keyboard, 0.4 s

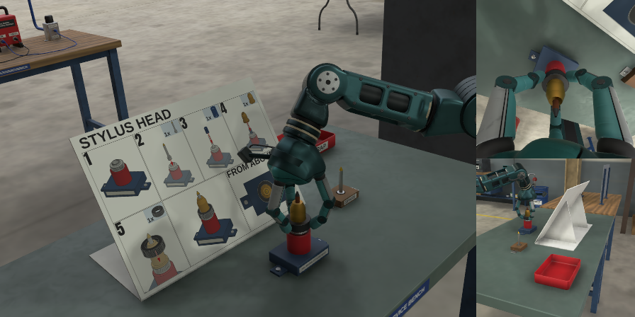R 69 503 784, 0 100 1, 77 -1 64, 39, tips 0 -28 152, 24 14 152, -24 14 152. Camera 1448, -3 43 90, 100 8 0

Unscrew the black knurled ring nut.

> k1 q39 z2 thumb 0 -20 8 index 25 14 13 middle -24 14 12
